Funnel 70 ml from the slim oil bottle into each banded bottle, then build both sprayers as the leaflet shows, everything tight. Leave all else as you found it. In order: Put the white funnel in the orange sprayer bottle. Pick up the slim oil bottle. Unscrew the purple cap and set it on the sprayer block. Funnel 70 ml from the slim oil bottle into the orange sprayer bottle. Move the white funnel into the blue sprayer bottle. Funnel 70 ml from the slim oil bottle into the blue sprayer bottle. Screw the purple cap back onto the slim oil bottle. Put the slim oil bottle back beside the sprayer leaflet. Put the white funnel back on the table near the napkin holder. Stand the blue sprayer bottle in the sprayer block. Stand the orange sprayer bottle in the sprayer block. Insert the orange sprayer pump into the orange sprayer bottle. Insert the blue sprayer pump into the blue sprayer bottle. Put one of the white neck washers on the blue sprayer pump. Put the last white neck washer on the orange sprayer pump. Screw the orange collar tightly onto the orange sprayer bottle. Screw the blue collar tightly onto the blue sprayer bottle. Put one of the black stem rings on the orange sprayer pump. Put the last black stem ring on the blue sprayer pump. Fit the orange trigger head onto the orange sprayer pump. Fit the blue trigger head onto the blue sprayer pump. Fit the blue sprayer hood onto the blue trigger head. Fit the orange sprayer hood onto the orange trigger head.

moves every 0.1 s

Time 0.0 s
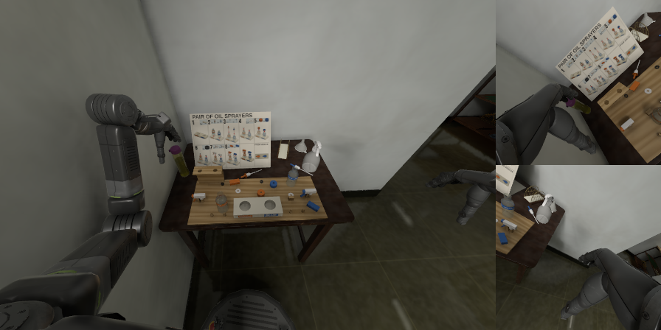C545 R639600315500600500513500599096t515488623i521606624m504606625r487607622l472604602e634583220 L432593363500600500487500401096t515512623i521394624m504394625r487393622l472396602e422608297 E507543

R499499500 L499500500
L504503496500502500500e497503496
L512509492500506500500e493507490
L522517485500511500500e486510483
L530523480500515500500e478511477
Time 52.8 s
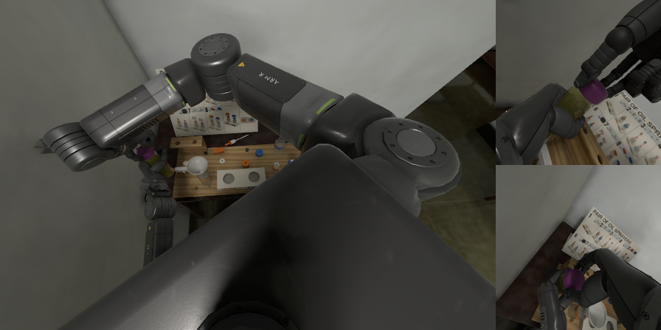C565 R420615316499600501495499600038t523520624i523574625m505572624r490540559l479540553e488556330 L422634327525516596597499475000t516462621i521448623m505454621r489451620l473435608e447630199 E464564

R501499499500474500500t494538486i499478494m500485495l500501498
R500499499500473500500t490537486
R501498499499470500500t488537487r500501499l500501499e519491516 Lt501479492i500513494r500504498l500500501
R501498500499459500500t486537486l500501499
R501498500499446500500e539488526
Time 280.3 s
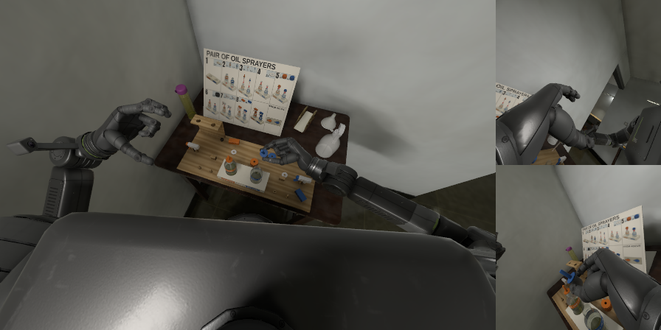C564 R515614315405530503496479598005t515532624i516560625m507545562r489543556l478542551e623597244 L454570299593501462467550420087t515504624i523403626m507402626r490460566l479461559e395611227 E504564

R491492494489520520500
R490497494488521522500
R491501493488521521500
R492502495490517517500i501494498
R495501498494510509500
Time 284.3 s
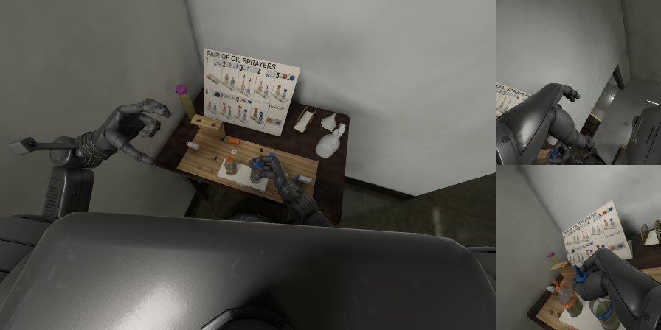C564 R505633316409525533528478593000t516539623i517551624m507545562r489543556l478542551e585622213 L454570299593501462467550420087t515504624i523403626m507402626r490460566l479461559e395611228 E504564

Rt500499500i500501500
Rt500498500i500502500
Rt500498500i500502500
Rt500497500i499503500
Rt500490501i499511501m500500502r500499502l500500502
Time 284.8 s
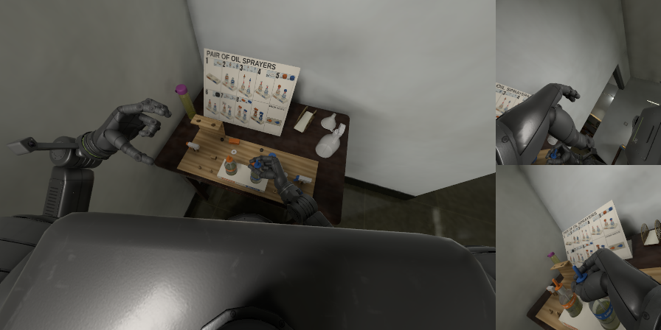C564 R505633316409525533528478593000t515536623i516555624m507545562r489543556l478542551e585622213 L454570299593501462467550420087t515504624i523403626m507402626r490460566l479461559e395611228 E504564

Rt500484501i499518501m500499507r500498506l500499504
Rt500482501i499520501m500499505r500498504l501497504
Rm500499507r500499506l501498505
Rm499500506r500499505l500500503
Ri500503500l500501503
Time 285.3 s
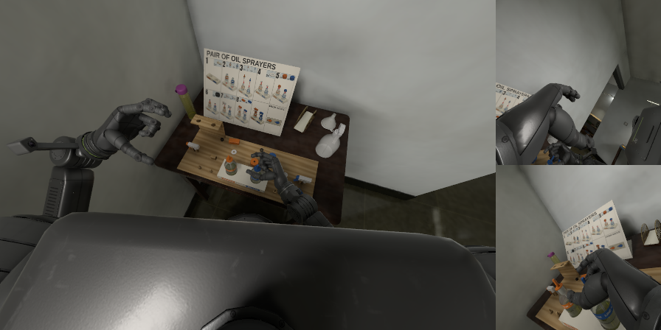C564 R505633316409525533528478593028t515517624i515576625m506543572r490540564l478540557e585622213 L454570299593501462467550420087t515504624i523403626m507402626r490460566l479461559e395611228 E504564

Rm500500503l500500502
Rr500500501
R505500499
R510498497l501500501
R517493495
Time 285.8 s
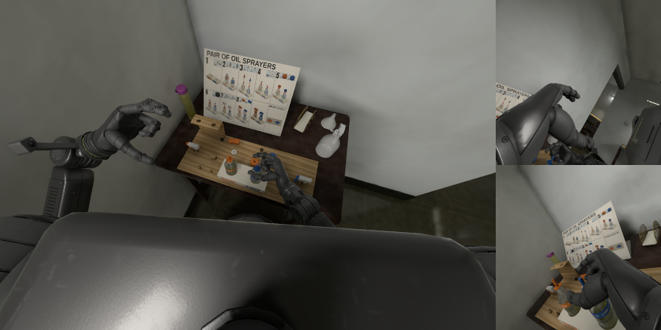C564 R507633315409525533528478593029t515516624i515577625m506543574r490540566l478539559e587622212 L454570299593501462467550420087t515504624i523403626m507402626r490460566l479461559e395611228 E504564

R521488494
R521487494
R517488495
R510493497
hold
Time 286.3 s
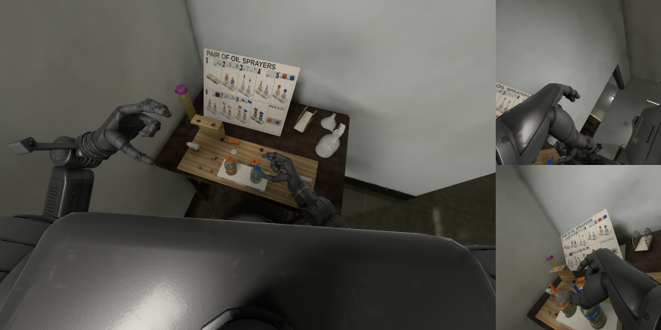C564 R515628312409526533528478593029t515516624i515577625m506543574r490540566l479539560e594617209 L454570299593501462467550420087t515504624i523403626m507402626r490460566l479461559e395611228 E504564

R501499501
hold
hold
Rt500499501i500501501
Rt500493501i500508501
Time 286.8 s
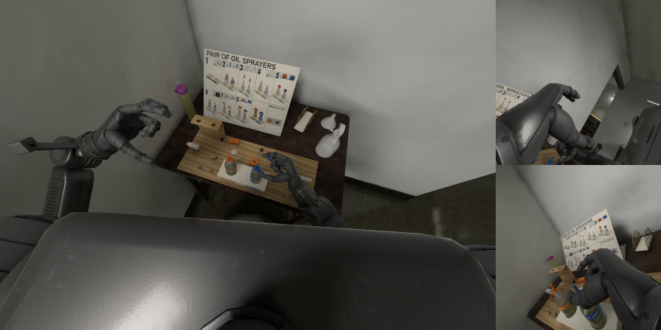C564 R515628312409525533528478593030t515515625i515579626m506543574r490540566l479539560e594617209 L454570299593501462467550420087t515504624i523403626m507402626r490460566l479461559e395611228 E504564

Rt500483501i500518501
Rt500477499i500522499
Rt500479497i500519497
hold
Rt500494499
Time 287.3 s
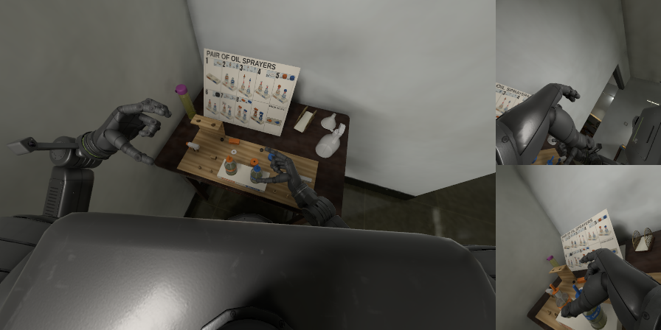C564 R515628312409525533528478593070t515489623i515605624m506543574r490540566l479539560e594617209 L454570299593501462467550420087t515504624i523403626m507402626r490460566l479461559e395611228 E504564

hold
hold
hold
R507507503499497492500t500508502i500491502
R513513506498495483500t500513502i500486502
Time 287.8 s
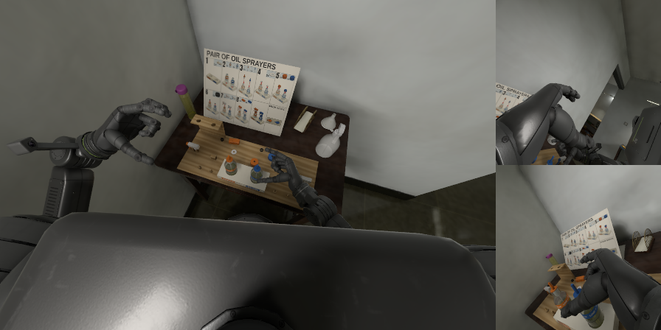C564 R517630312410532531524477594065t515492624i515600625m506543574r490540566l479539560e596616210 L454570299593501462467550420087t515504624i523403626m507402626r490460566l479461559e395611228 E504564

R519518508497492475500t500515500i500484496
R520520508497491472500t500511496i500488492e541482534
R521522508497490471500t500509491i500489485e540479539
R520523508497491470500t501511484i501489487e533479540
R519523508497491470500t501510486i502490491e526480539
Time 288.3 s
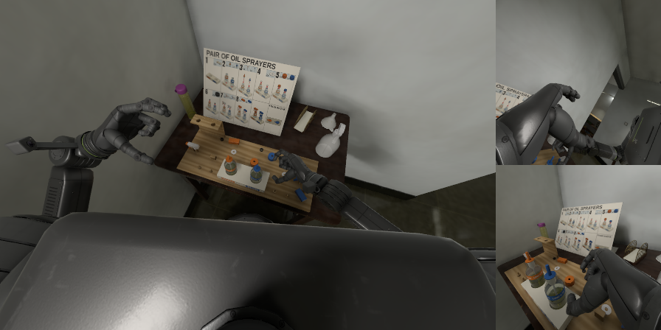C564 R526641315432571517498476597033t516512613i516577610m506543574r490540566l479539560e613608226 L454569299593501462467550420087t515504624i523403626m507402626r490460566l479461559e395611228 E504564

R519523508497490470500t501511490i501497496e519483538
R519524508496490470500t499504496i500498499e512487536
R518524508496490470500t500503499i500498500e506492534
R518524508497491470500i500498500e500496531
R517524507497491471500t500503500i500496499m500500498r500500498l500500498
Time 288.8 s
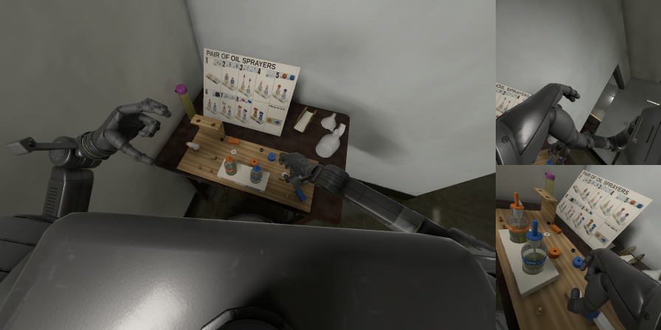C564 R537655318474596504473488596023t516520606i517573608m506543574r490540566l479539560e619602243 L454569299593501462467550420087t515504624i523403626m507402626r490460566l479461559e395611227 E504564

R515522507497491473500t500501500i500499500m499500500r501500500l500499500
R513520506497492477500t500501500i500498500
R508512504498495486500i500501501m500500501r500500501l500500501
R504504502499498494500i500501500
hold
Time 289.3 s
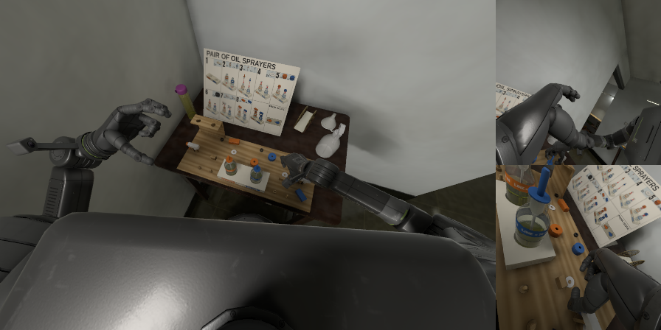C564 R543661320500600500463500593021t516521606i517572608m506543574r490540566l478539560e616604251 L454570299593501462467550420087t515504624i523403626m507402626r490460566l479461559e395611227 E504564

hold
hold
hold
hold
R499501500
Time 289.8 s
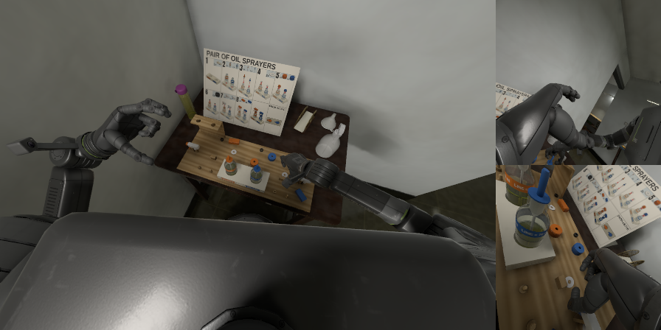C564 R543661320500600500463500593022t516521606i517572607m506543574r490540566l478539560e616604252 L454570299593501462467550420087t515504624i523403626m507402626r490460566l479461559e395611227 E504564

hold
hold
hold
R500509501
R501517501
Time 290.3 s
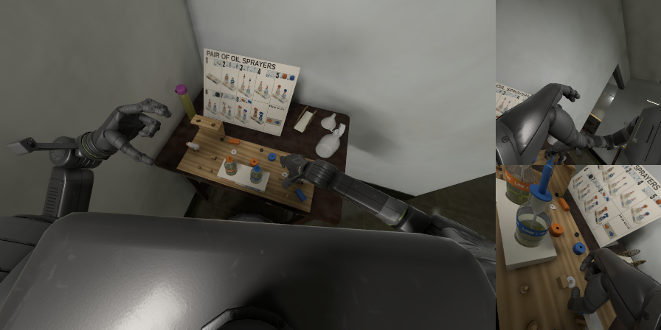C564 R542664320500600500463500593022t516521606i517572607m506543574r490540566l478539560e615604251 L454570299593501462467550420087t515504624i523403626m507402626r490460566l479461559e395611227 E504564

R501520500501500500500
R501515500
R500512500
R500509501
R500506501
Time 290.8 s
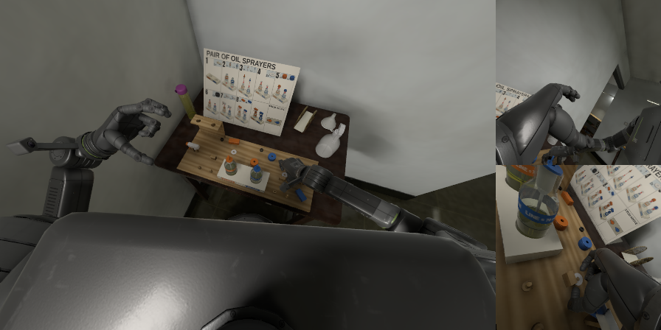C564 R542670320500600501463499593022t516521606i517572607m506543574r490540566l478539560e613607250 L454570299593501462467550420087t515504624i523403626m507402626r490460566l479461559e395611228 E504564

hold
hold
Rt501505500i500496501
hold
Ri501496500
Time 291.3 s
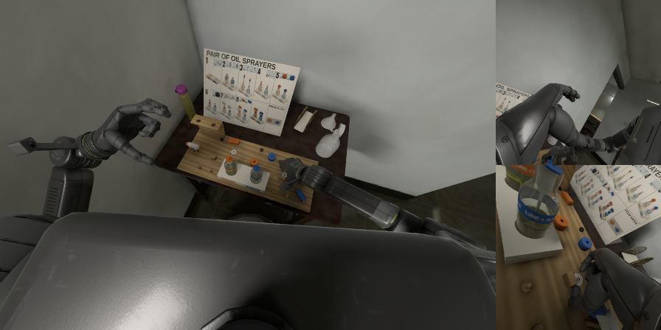C564 R542670320500600501463499593016t517525606i517569607m506543574r490540566l478539560e613607250 L454570299593501462467550420087t515504624i523403626m507402626r490460566l479461559e395611228 E504564

Ri500495500
Rt500502500
Ri500496501
Rt500503501i500496501
Rt501503501i501496501
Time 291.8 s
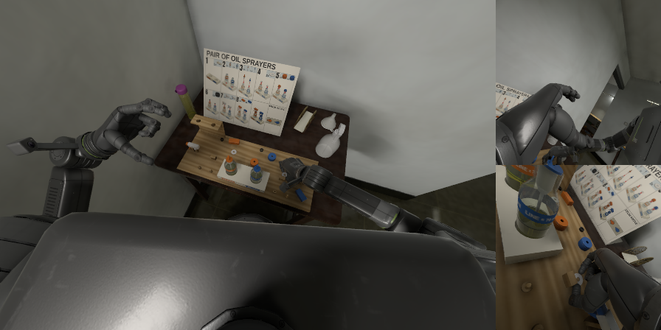C564 R542670320500600501463499593011t517528606i518563607m506543574r490540566l478539560e613607250 L454570299593501462467550420087t515504624i523403626m507402626r490460566l479461559e395611228 E504564

Rt501504500i501495500
Rt500500499i500499499
Rt500503498i500497498m500500498r500500498l501500498
Rm500500497r500500497
Ri501496499m500500497l501500497
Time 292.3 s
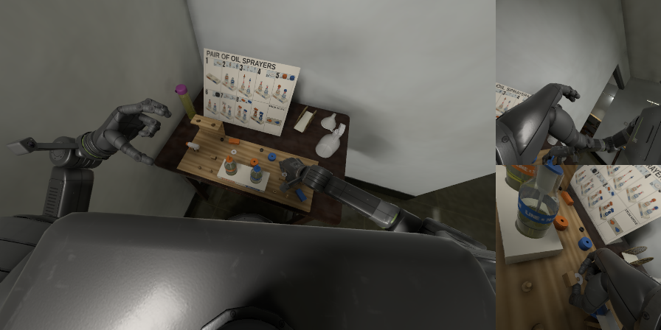C564 R542670320500600501463499593010t517529606i518564607m506543572r490540564l479539558e613607250 L454570299593501462467550420087t515504624i523403626m507402626r490460566l479461559e395611228 E504564

Rm500500497r500500497
R501500501m500500497r500500497l501500498
R501497501m500500497l500500498
R501491500m500500497r500500497l500500498
R500484501
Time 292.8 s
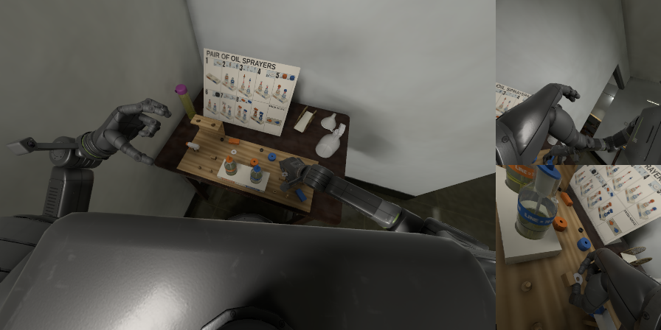C564 R542668319500600501463499593010t517529606i518564608m506543567r490540560l479539555e614606250 L454570299593501462467550420087t515504624i523403626m507402626r490460566l479461559e395611227 E504564

R500479501m500500497r500501498l500501498
R500477501
R501481500
Rm500501499r500501499l500501499
R500497501
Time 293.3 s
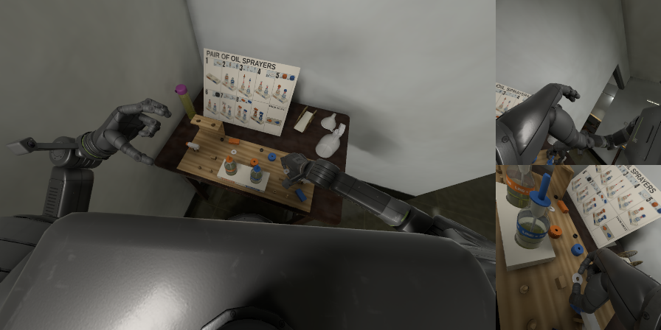C564 R542660319500600501463499593010t517529606i518564608m506544564r490541558l478541553e616604251 L454570299593501462467550420087t515504624i523403626m507402626r490460566l479461559e395611227 E504564

hold
hold
R494492499499498500500
R486483498499494500500
R476473497500490500500
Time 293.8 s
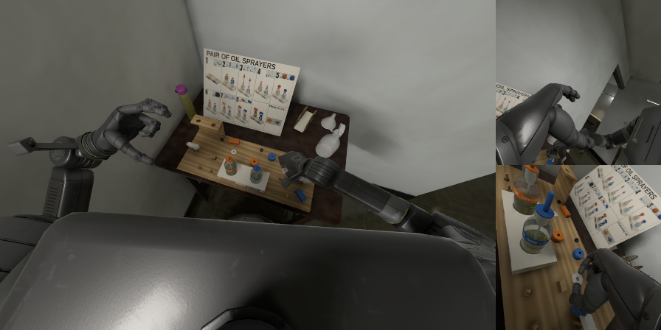C564 R539656319500600500458500591010t517529606i518564608m506544564r490542558l478541552e615604253 L454569299593501462467550420087t515504624i523403626m507402626r490460566l479461559e395611228 E504564

R471467496500488500500
R468463495499487501500e492498527
R467462495499486501500e490497530
R467461495499486501500
R467462495499486501500
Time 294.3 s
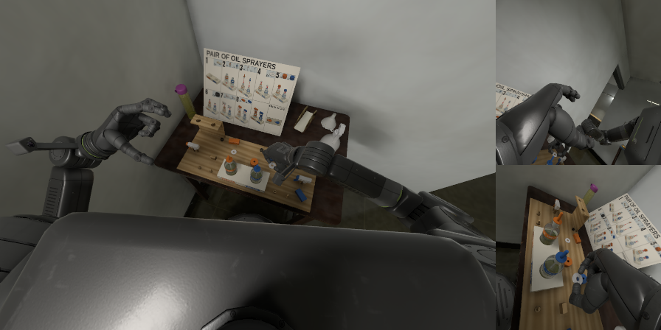C564 R523638316499600500439500579010t517529606i518564608m506544564r490542558l478541552e611603265 L454569299593501462467550420087t515504624i523403626m507402626r490460566l479461559e395611227 E504564

R466464494499486501500
R466469494499486501500
R474486496500489501500
R484502498500493500500
R493508499
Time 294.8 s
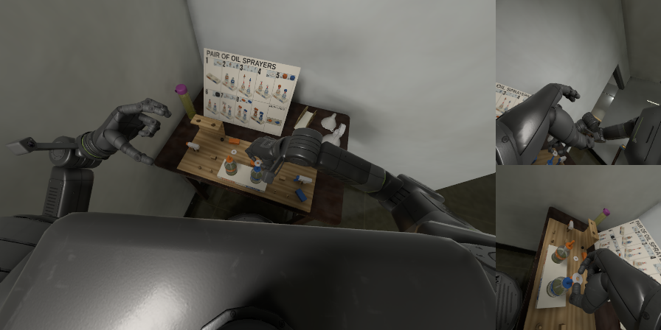C564 R510630314499600499426500567010t517529606i518564608m506544564r490542558l478541552e602604276 L454569299593501462467550420087t515504624i523403626m507402626r490460566l479461559e395610227 E504564

R498503500500499501500
hold
hold
hold
hold
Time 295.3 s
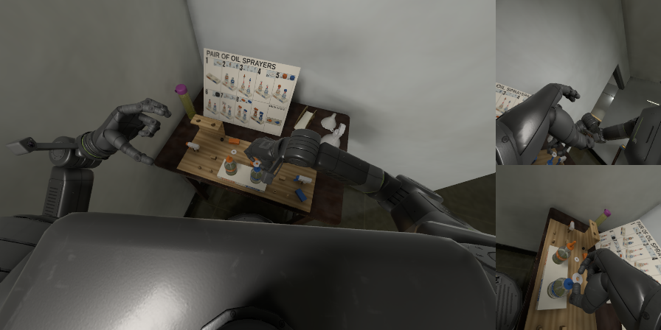C564 R510630314498600499426499567010t517529606i518564608m506544564r490542558l478541552e601604276 L454569299593501462467550420087t515504624i523403626m507402626r490460566l479461559e395610227 E504564

hold
R502500500
hold
hold
hold
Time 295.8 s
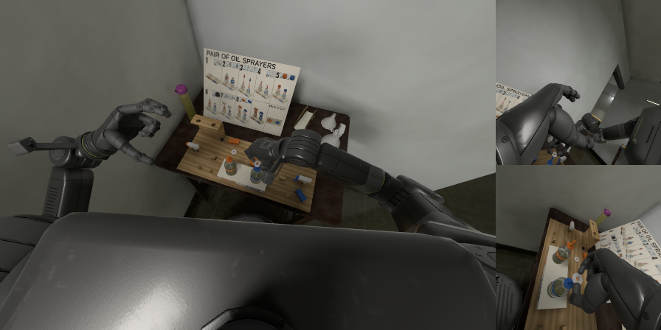C564 R510631314498600499426499567010t517529606i518564608m506544564r490542558l478541552e602604276 L454569299593501462467550420087t515504624i523403626m507402626r490460566l479461559e395610227 E504564

R502501500
R503503499
R502505499
R501506499
R501510500
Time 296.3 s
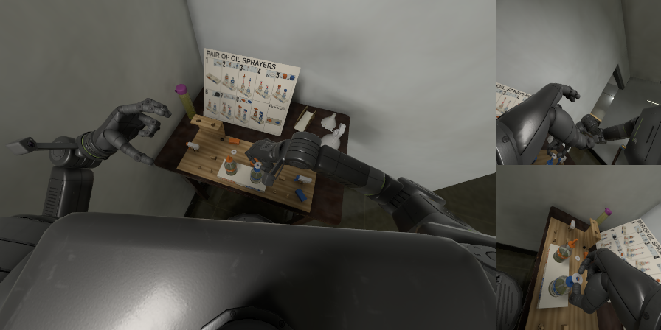C564 R510633313498600499426499567010t517529606i518564608m506544564r490542558l478541552e602604275 L454569299593501462467550420087t515504624i523403626m507402626r490460566l479461559e395610227 E504564

R501513501
R501516501
R500515500
R501510500
Rt500501500i500496498r500501500
